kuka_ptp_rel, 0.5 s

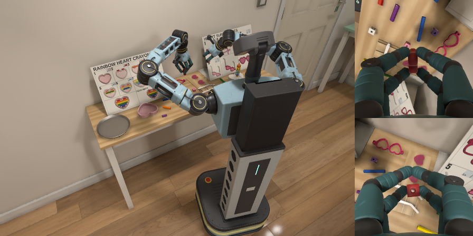R joints 101 21 -77 98 73 -77 131, 534 51 227, 56 34 -76, 59 -80 8, 0, tips 19 -8 127, 19 4 126, -19 14 130, -19 -17 131. L joints 131 53 -110 103 -65 88 93, 471 211 202, 13 -12 -98, 69 72 0, 8, tips 19 10 131, 19 -13 131, -19 -13 130, -19 11 131. Torso joints 543. Base. Camera -707 463 923, 72 -12 -68, -20 -98 -4

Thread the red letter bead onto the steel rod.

R: PTP_REL {A1 0.00, A2 -0.07, A3 -0.02, A4 -0.07, A5 -0.01, A6 0.00, A7 -0.01}
L: PTP_REL {A1 -0.02, A2 0.04, A3 -0.01, A4 -0.02, A5 -0.01, A6 0.00, A7 -0.05}
L: GRIP(0.0)
SET_base({forward 3.1, left -22.9, turn_left -0.53})
